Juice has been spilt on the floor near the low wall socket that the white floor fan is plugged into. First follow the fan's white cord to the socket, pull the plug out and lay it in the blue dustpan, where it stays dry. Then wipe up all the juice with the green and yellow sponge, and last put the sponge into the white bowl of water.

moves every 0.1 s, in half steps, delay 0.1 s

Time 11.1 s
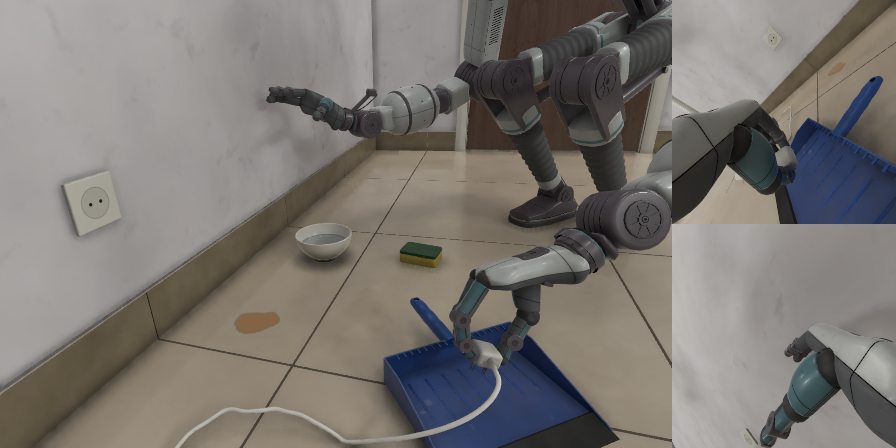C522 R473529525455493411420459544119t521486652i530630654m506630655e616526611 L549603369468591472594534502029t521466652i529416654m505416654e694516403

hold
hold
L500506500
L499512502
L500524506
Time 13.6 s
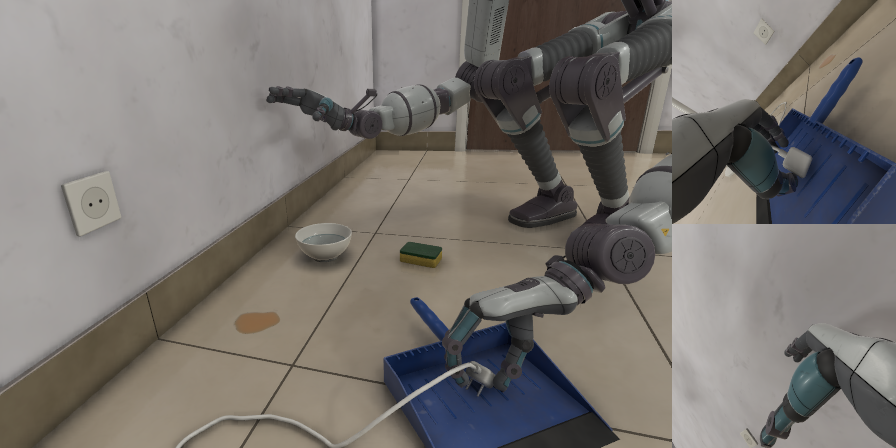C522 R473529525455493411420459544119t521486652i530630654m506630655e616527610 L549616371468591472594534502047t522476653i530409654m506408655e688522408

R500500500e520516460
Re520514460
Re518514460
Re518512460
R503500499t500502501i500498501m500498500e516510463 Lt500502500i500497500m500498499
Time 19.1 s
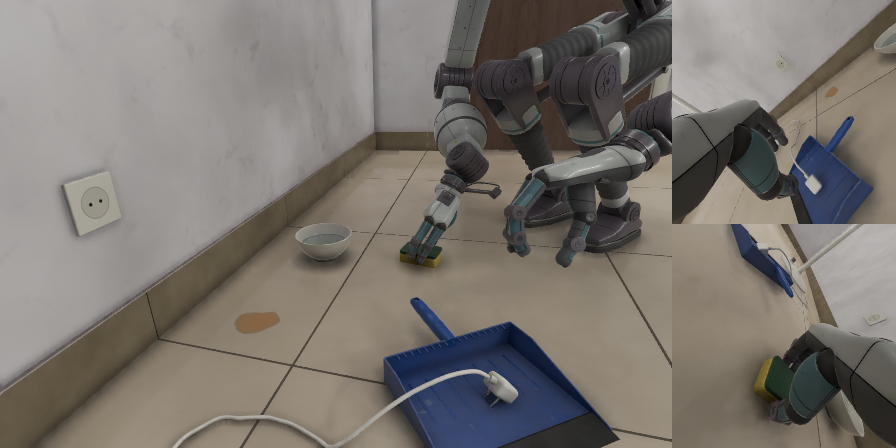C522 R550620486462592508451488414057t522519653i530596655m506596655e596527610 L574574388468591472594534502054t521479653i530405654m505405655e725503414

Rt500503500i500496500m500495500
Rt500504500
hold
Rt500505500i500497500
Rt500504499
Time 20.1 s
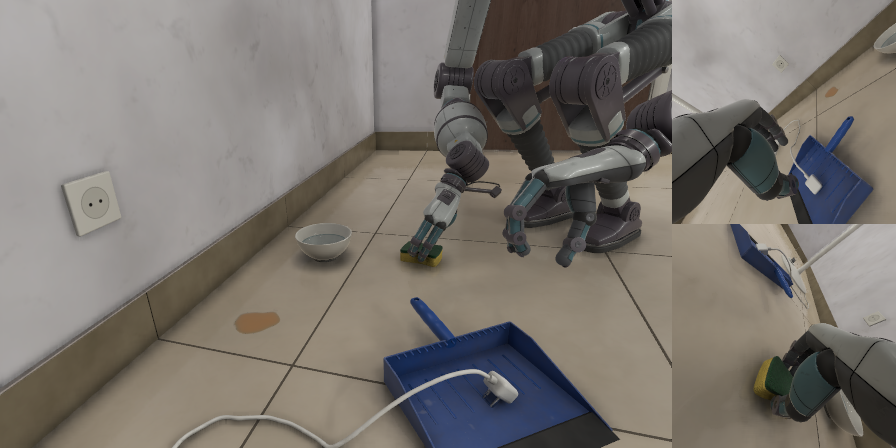C522 R550618486463592509451488414040t522528652i530588654m506589654e596527610 L574574388468591472594534502054t521479653i530405654m505405655e725503414

R479464488t500505500i500496500
R459462478t500503500
R441468469t500503500i500497500m500497500e452506479
R420476456e439510464
R408484450t500503500e434510453
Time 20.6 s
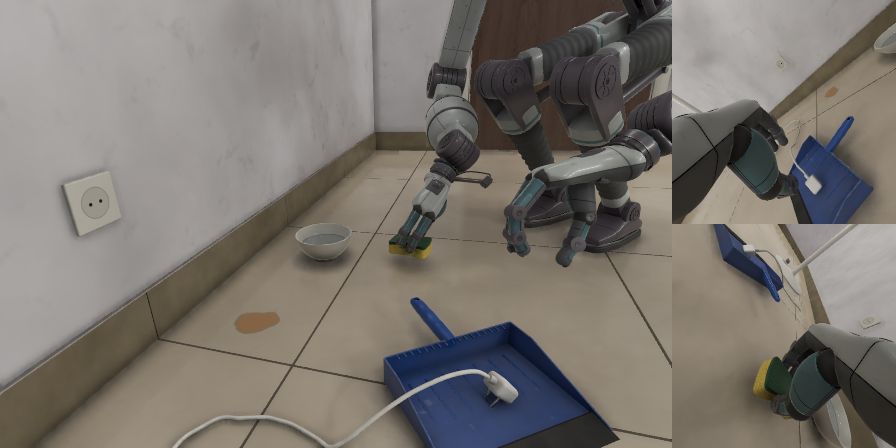C522 R538610479462592509451488414042t521525654i530588655m506588655e587528607 L573574388468591472594534502054t521479653i530405654m505405655e725503414

R403488446t500504499e435510447
R402492447t500504499e434508444
R403494446i500497500e437504441
R401496445e438502440
R402498447t500505500e438500438
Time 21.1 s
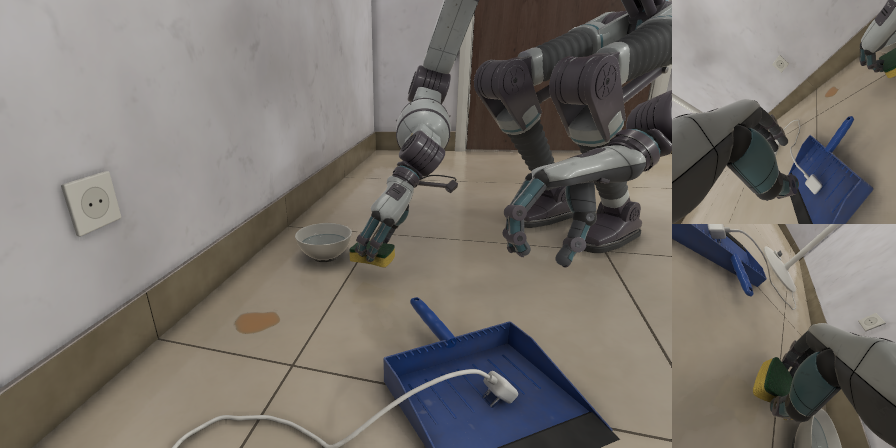C522 R515608467462592509450488414044t521523654i530588655m506587655e573529595 L574574388468591472594534502054t521479653i530405654m505405655e725503414

R402500447e438498438
R402502447i500497499e440494434
R403504446e441492430
R402506447e444488427
R402508447e445486425
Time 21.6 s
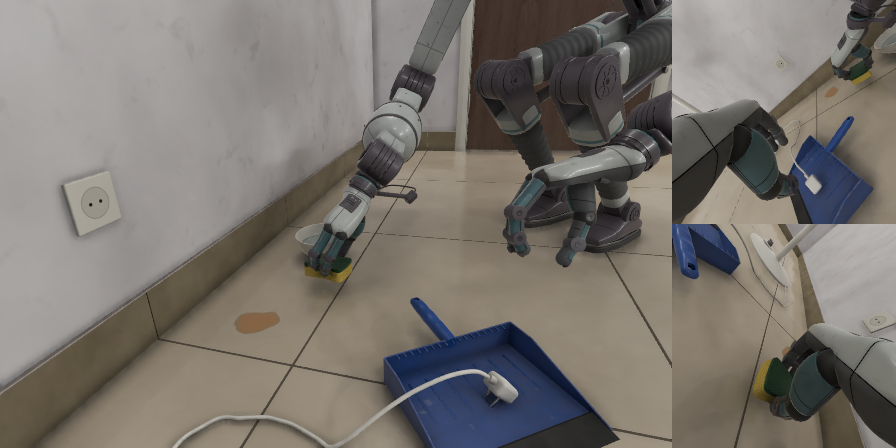C522 R487609451463592509451488414045t521523654i530588655m506587655e554528573 L574574388468591472594534502054t521479653i530405654m505405655e725503414

R402510447e447482422
R407510447e450480419
R414510452e457478421
R427510461e465480431
R449508472e475484448
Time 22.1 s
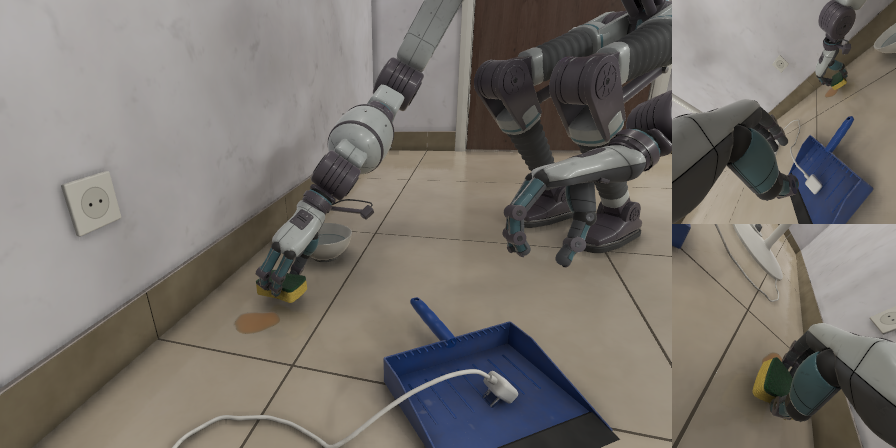C522 R463612438463592509450488414045t521523654i530588655m506587655e542522553 L573574388468591472594534502054t521479653i530405654m505405655e725503414

R469506481e485490466
R486502492e493496484
R496502499e500500496
Re502500501
hold
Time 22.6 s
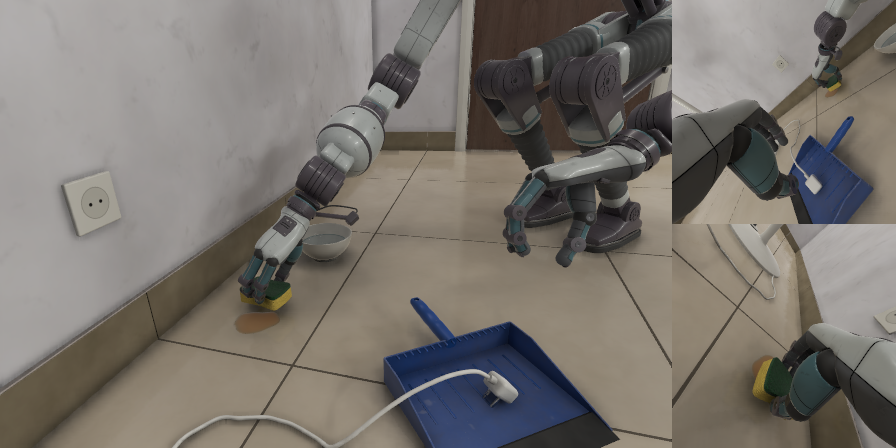C522 R459613436463592509451488414045t521523654i530588655m506587655e539521548 L574574388468591472594534502054t521479653i530405654m505405655e725503414

hold
R500508500
R500516500
R500528500
R500532500
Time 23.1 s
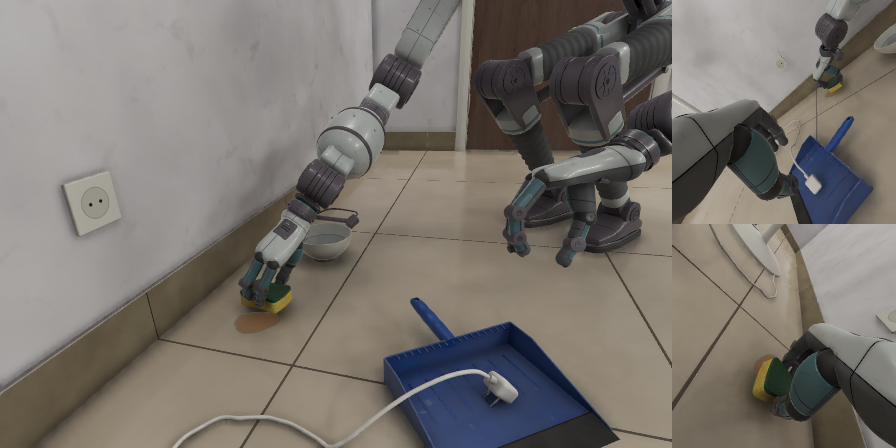C522 R459616436463592509451488414045t521523654i530588655m506587655e540521546 L574574388468591472594534502054t521479653i530405654m505405655e725503414

R502530501
R500522500
R485512499
R472506496500502500500t501505499
R460504482i500498500
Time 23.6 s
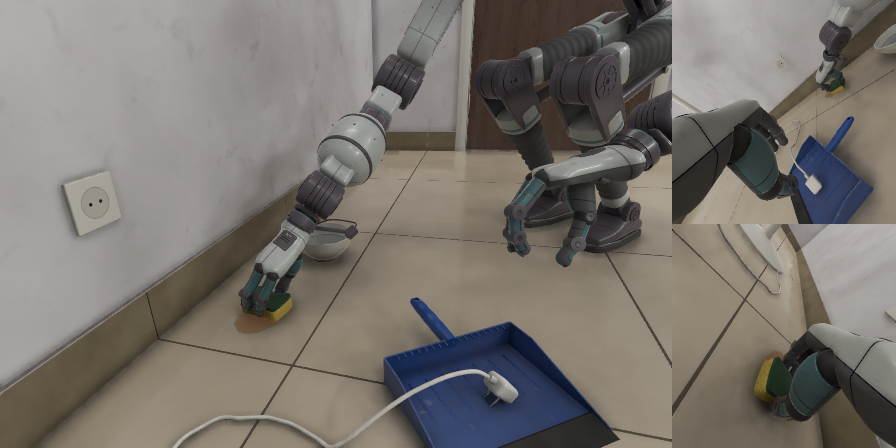C522 R457621435463592509451488414045t521522654i530588655m506587655e541521542 L574573388468591472594534502054t521479653i530405654m505405655e725503414

R453504465
R455504450
R461502440
R471502437
R481502437e495442378
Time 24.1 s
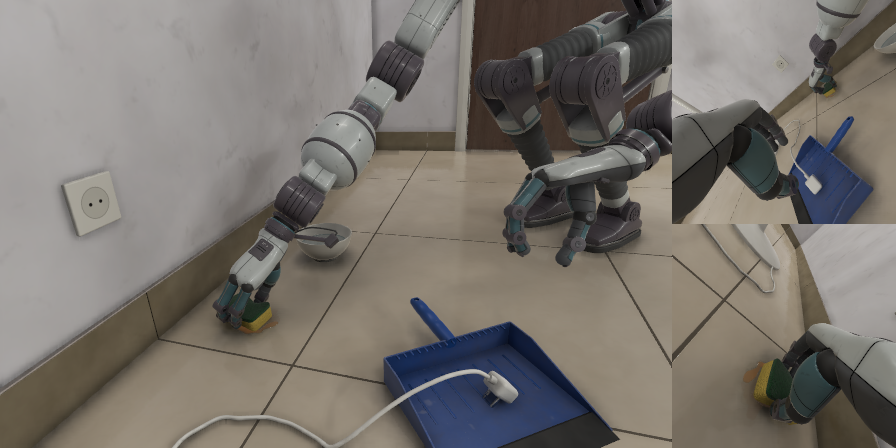C522 R446621423463592509450489414047t519519654i530587655m506587654e537511517 L573574388468591472594534502054t521479653i530405654m505405655e725503414

R497502447e500448399
R507500460e506464429
R521500480e503500497
R532500495e500528551
R539504521
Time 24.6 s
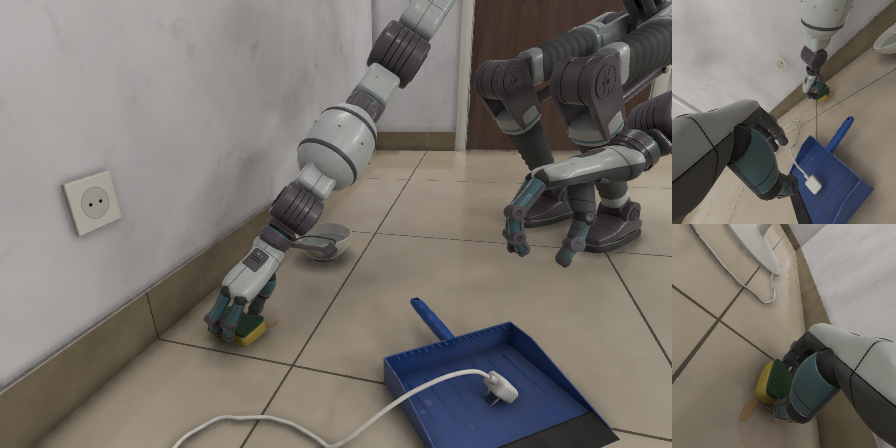C522 R449621415462592509450488414046t519521653i530589655m506587655e536507508 L574574388468591472594534502054t521479653i530405654m505405655e725503414

R547504535 L500500500
R546504552
R540504563
R528504566
R519504563
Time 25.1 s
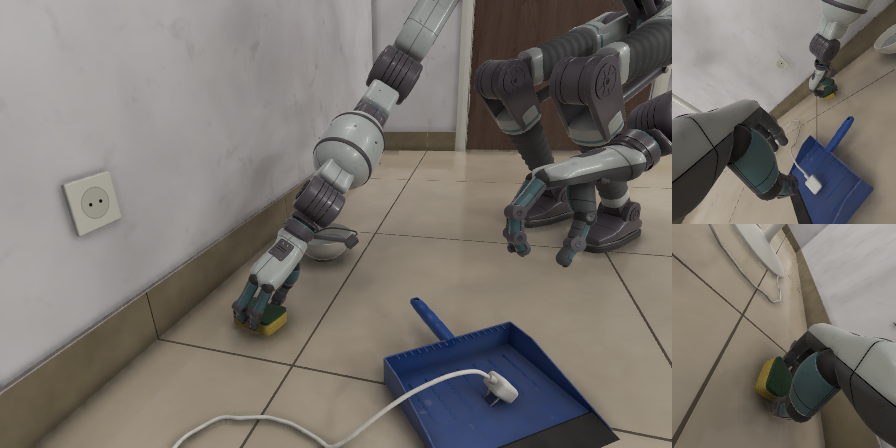C522 R458620426462592509450488414045t521523653i530589655m506588655e537516530 L574574388468591472594534502054t521479653i530405654m505405655e725503414

R505504553
R495504541
R493504525
hold
R498504506
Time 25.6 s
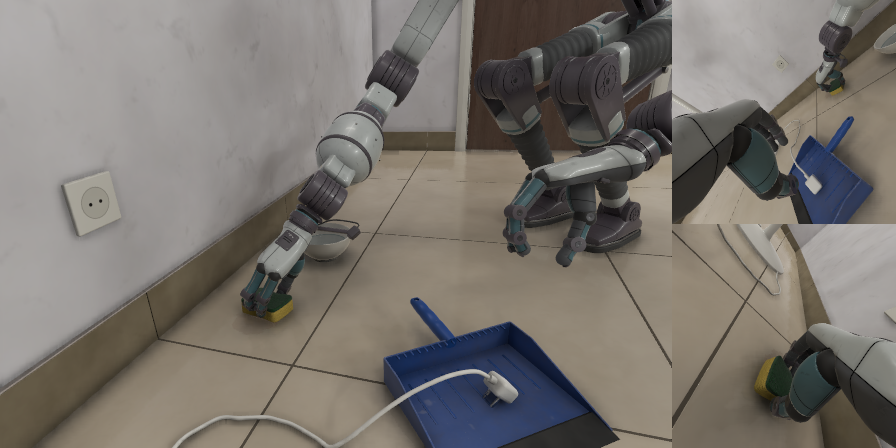C522 R459620435462592508450487414045t522523653i530589655m506588655e537519544 L574574388468591472594534502054t521479653i530405654m505405655e725503414

hold
hold
R500496504
R500486506
R500472506
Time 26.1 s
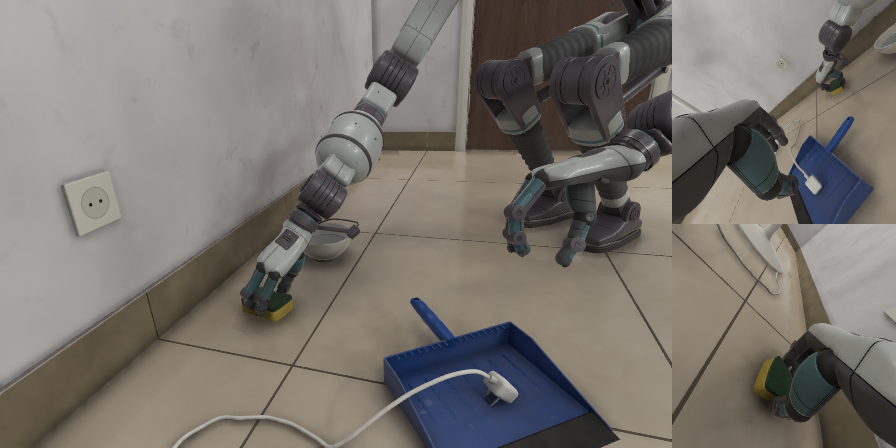C522 R459620436462592509450488414045t522523653i530589655m506588655e537519544 L573574388468591472594534502054t521479653i530405654m505405655e725503414

R503456510500498500500
R510446523500496500500
R517446541500494500500
R526452559500494500500
R533458575500492500500
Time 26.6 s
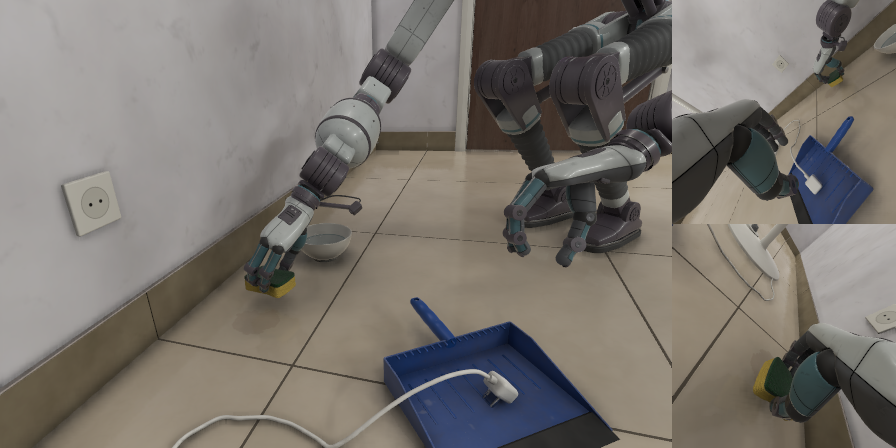C522 R461608442462592507453487413045t521523654i530589655m506588655e534518557 L574574388468591472594534502054t521479653i530405654m505405655e725503414

R537464587501490498500e492478615
R536468589501488498500e490470614
R539474592501488498500e498468611
R539478592500490500500e504466607
R541482595500490500500
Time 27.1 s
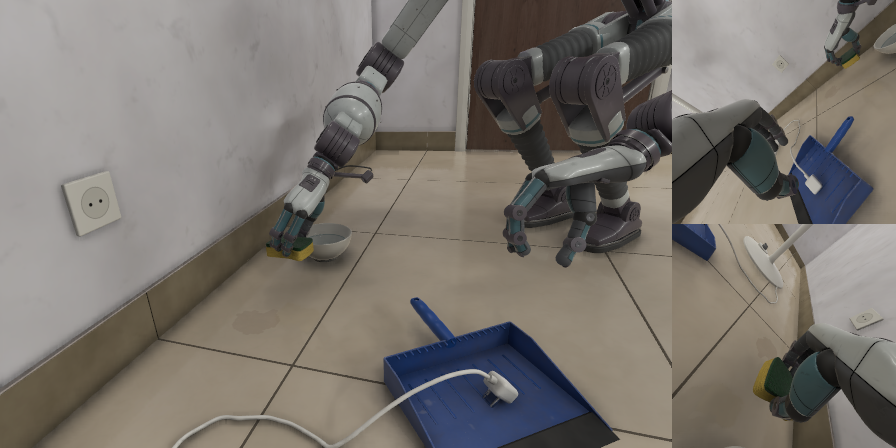C522 R472598467461592504462488408045t521523654i530589655m506588655e534510592 L574573388468591472594534502054t521479653i530405654m505405655e725503414

R541488595501488498500
R541496595501488498500
R539498594501490498500
R537504587501490498500
R530504574500492500500
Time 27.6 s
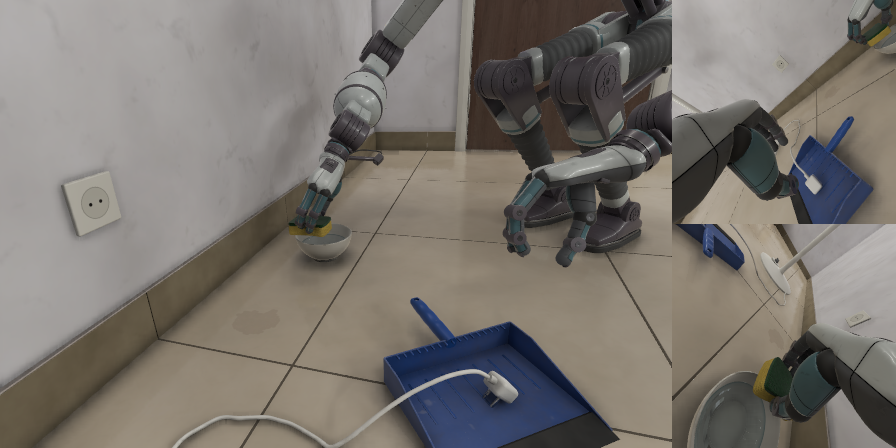C522 R483596491461592500471488405045t521523654i530589655m506588655e538500616 L574574388468591472594534502054t521479653i530405654m505405655e725503414

R523506552500494500500
R516504532
R504502517501498498500
R500500504
hold
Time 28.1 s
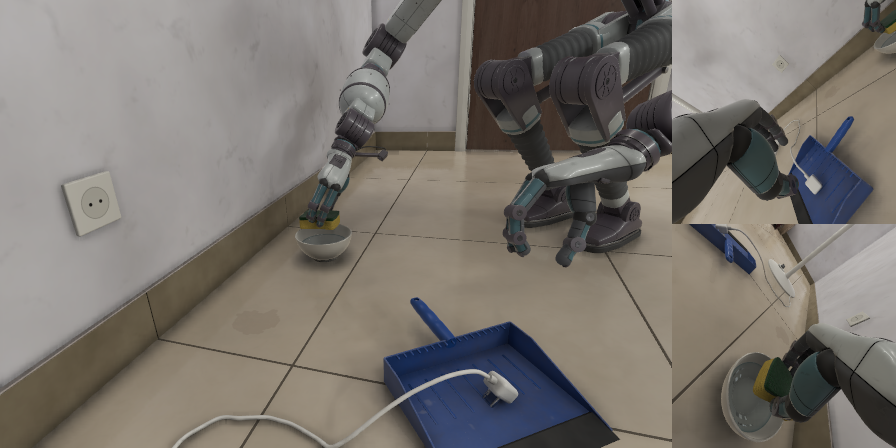C522 R486597499462592499474488404045t521523654i530589655m506588655e541497622 L573574388468591472594534502054t521479653i530405654m505405655e725503414

hold
R500500500
R502504501
R502510501
R503520499
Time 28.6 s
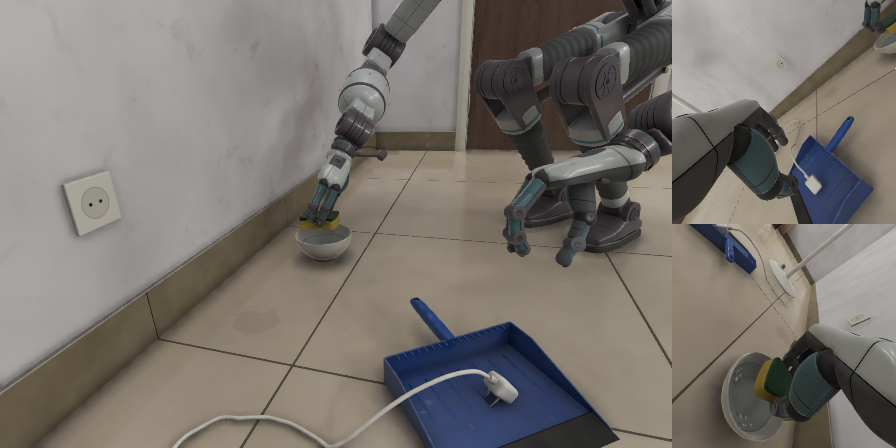C522 R487598499462592499474488404045t521523654i530589655m506588655e541497622 L574574388468591472594534502054t521479653i530405654m505405655e725503414

R503530499e507516488
R505538498e510520485
R503544499e515524484
R502544501e515524484
R502540501e514522486
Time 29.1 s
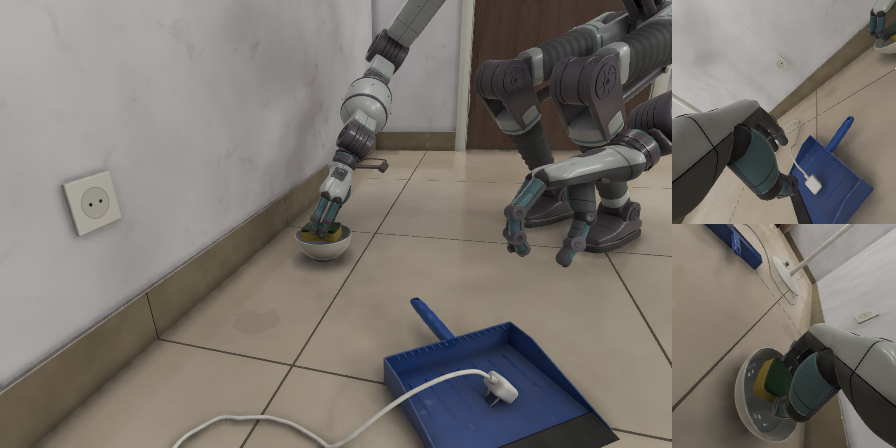C522 R487607499462592499474488404045t521523654i530589655m506588655e543501619 L574574388468591472594534502054t521479653i530405654m505405655e725503414

R500530500t500504500i500498500m500499500e511516489
R500518500t500498500i500504500m500506500e507510492
R500510500t500492500i500511500m500513500e504506495
Rt500491499i500512499m500514499e503502499
Rt500493499i500510499m500511499
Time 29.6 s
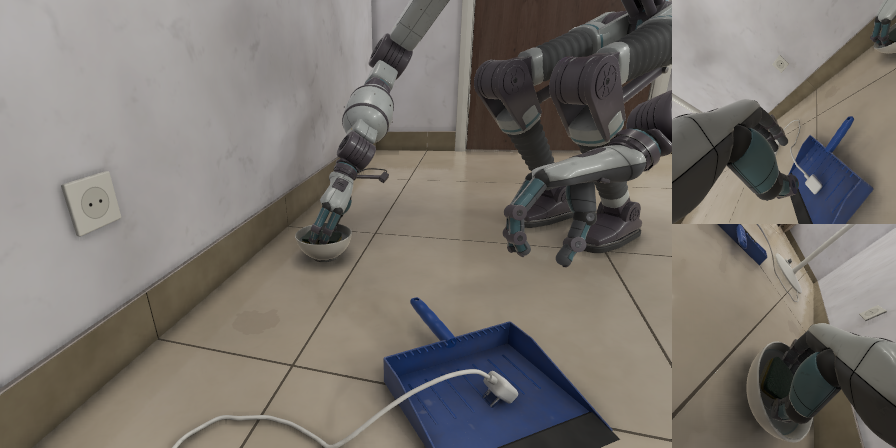C522 R487613498462592499474488404063t521516654i530599655m506599655e545505616 L574574388468591472594534502054t521479653i530405654m505405655e725503414

R500500500i500505500m500505500
Rt500499500i500501500m500501500
hold
hold
hold
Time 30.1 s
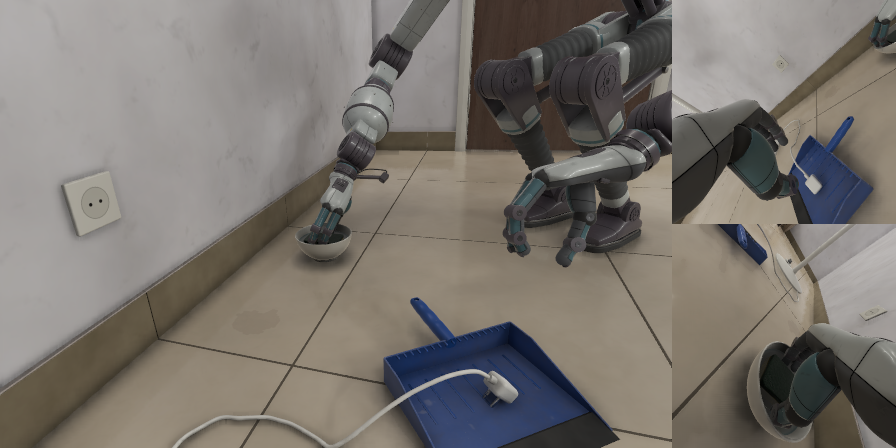C522 R487613498462592499474488404071t521512653i530603655m506604654e545505616 L574574388468591472594534502054t521479653i530405654m505405655e725503414

hold
R500492500
R500480500
R500462500
R502448501
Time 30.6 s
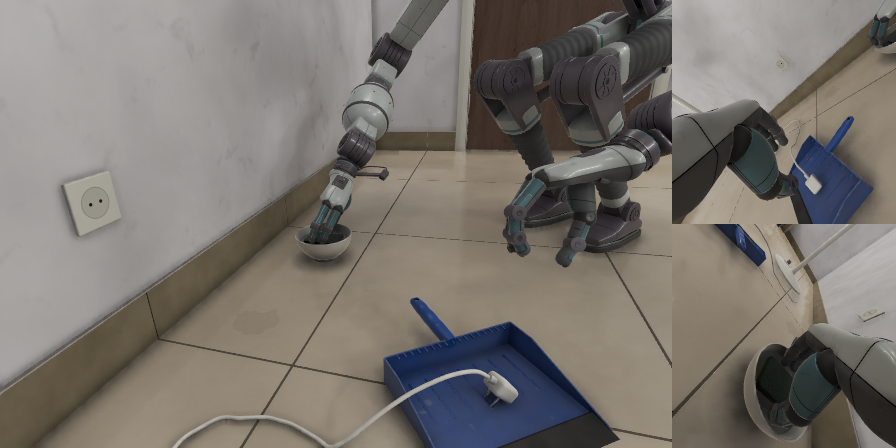C522 R487609499462592499474488404071t521512653i530603655m506604654e544503618 L574574388468591472594534502054t521479653i530405654m505405655e725503414

R503430503e480460531
R509418510t500499500i500502500m500501500e479450539
R520410521t500495500i500505500m500505500e488446549
R533412532t500492500i500508500m500508500e499442558
R547422546t500489500i500510500m500510500e512442564
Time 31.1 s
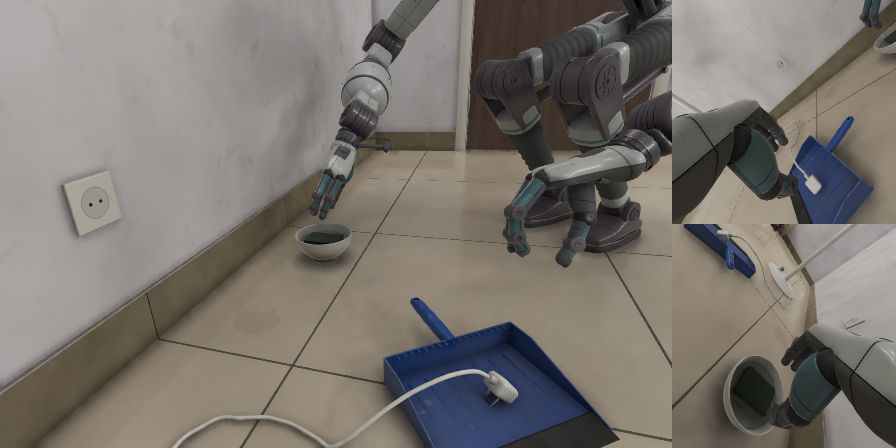C522 R492587503462592499474488404079t521508653i530608655m506608654e541491629 L574574388468591472594534502054t521479653i530405654m505405655e725503414

R558434556t500489500i500510500m500510500e521440568
R561450558e525444563
R555464553e524450554
R542478540500500500500e520464538
R526488527
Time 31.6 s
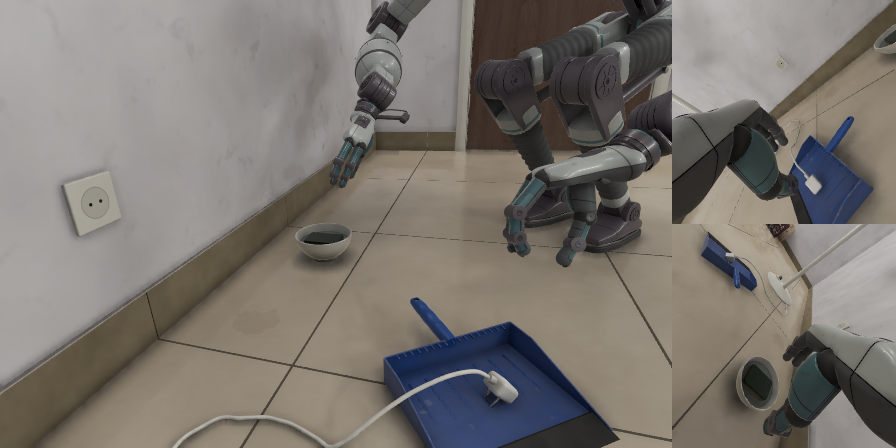C522 R505575516461592499474488404100t521497653i530618655m506618654e547477644 L574574388468591472594534502054t521479653i530405654m505405655e725503414

R512496513
hold
hold
hold
hold
